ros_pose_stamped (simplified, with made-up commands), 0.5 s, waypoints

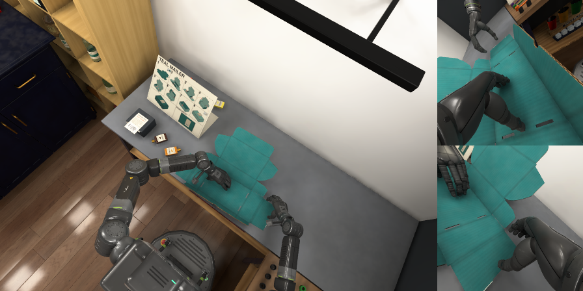R 557 -201 43, -6 22 -97, 83 56 7, 73, tips 15 3 124, 21 91 126, 4 91 125, -12 91 122, -28 93 108. L 500 96 15, 2 -2 -100, -17 99 -2, 96, tips 15 12 123, 21 -106 124, 4 -106 125, -13 -107 122, -28 -103 103. Base. Camera 147 -43 1374, 36 18 -91, 61 -79 8
right_pose: {position: {x: 0.5570, y: -0.2006, z: 0.0428}, orientation: {x: -0.464, y: -0.878, z: -0.081, w: 0.079}}
right_gripper: {position: 0.0728}
right_thumb: {thumb_x: 0.0149, thumb_y: 0.0029, thumb_z: 0.1244}
right_index: {index_x: 0.0210, index_y: 0.0905, index_z: 0.1255}
right_middle: {middle_x: 0.0041, middle_y: 0.0908, middle_z: 0.1253}
right_ring: {ring_x: -0.0124, ring_y: 0.0911, ring_z: 0.1216}
right_little: {little_x: -0.0278, little_y: 0.0925, little_z: 0.1080}
left_pose: {position: {x: 0.4998, y: 0.0964, z: 0.0152}, orientation: {x: -0.085, y: 0.996, z: -0.011, w: 0.007}}
left_gripper: {position: 0.0960}
left_thumb: {thumb_x: 0.0150, thumb_y: 0.0121, thumb_z: 0.1229}
left_index: {index_x: 0.0211, index_y: -0.1055, index_z: 0.1243}
left_middle: {middle_x: 0.0042, middle_y: -0.1059, middle_z: 0.1249}
left_ring: {ring_x: -0.0125, ring_y: -0.1069, ring_z: 0.1216}
left_little: {little_x: -0.0279, little_y: -0.1031, little_z: 0.1029}
base: {forward: 0.0000, left: 0.0000, turn_left: 0.000}

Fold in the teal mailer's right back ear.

right_pose: {position: {x: 0.6223, y: -0.1588, z: 0.0305}, orientation: {x: -0.437, y: -0.889, z: -0.037, w: 0.134}}
right_gripper: {position: 0.0727}
right_thumb: {thumb_x: 0.0149, thumb_y: 0.0030, thumb_z: 0.1244}
right_index: {index_x: 0.0209, index_y: 0.0907, index_z: 0.1255}
right_middle: {middle_x: 0.0041, middle_y: 0.0910, middle_z: 0.1253}
right_ring: {ring_x: -0.0124, ring_y: 0.0913, ring_z: 0.1216}
right_little: {little_x: -0.0276, little_y: 0.0927, little_z: 0.1084}
left_pose: {position: {x: 0.4967, y: 0.0973, z: 0.0077}, orientation: {x: -0.080, y: 0.997, z: 0.001, w: 0.001}}
left_thumb: {thumb_x: 0.0173, thumb_y: 0.0127, thumb_z: 0.1229}
left_index: {index_x: 0.0210, index_y: -0.1056, index_z: 0.1243}
left_middle: {middle_x: 0.0058, middle_y: -0.1054, middle_z: 0.1262}
left_little: {little_x: -0.0281, little_y: -0.1044, little_z: 0.1020}
base: {forward: 0.0002, left: 0.0000, turn_left: 0.000}
